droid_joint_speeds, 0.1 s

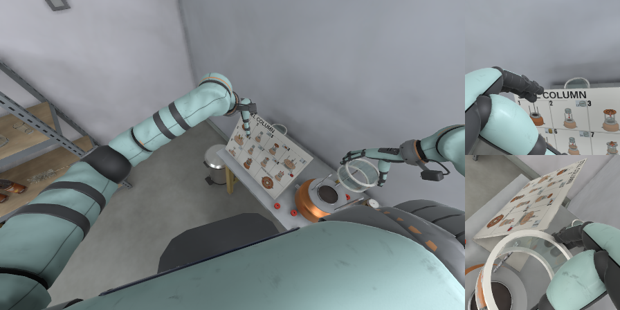R joints -51 57 47 124 120 -88 2, 172 -475 327, -22 10 -97, 92 34 -17, 81, tips 13 -15 101, 19 94 102, 4 92 104. L joints 67 9 -53 91 70 -84 84, 415 -187 390, -20 -35 -91, -86 50 0, 81, tips 13 10 103, 20 -89 104, 6 -89 105. Torso joints 369. Base. Head -16 56. Camera 72 -23 767, 52 -15 -84, -28 -96 0

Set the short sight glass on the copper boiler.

[0.20, -0.24, -0.40, -0.15, -0.31, 0.08, -0.40, 0.01, 0.000, 0.000, 0.000, 0.000, 0.000, 0.000, 0.000, 0.000, 0.000, 0.00, 0.00, 0.00, 0.00, 0.00, 0.00, 0.00, 0.00, 0.000, 0.000, 0.000, 0.000, 0.000, 0.000, 0.000, 0.000, 0.000, 0.000, 0.000, 0.000, 0.00, 0.00, 0.00]
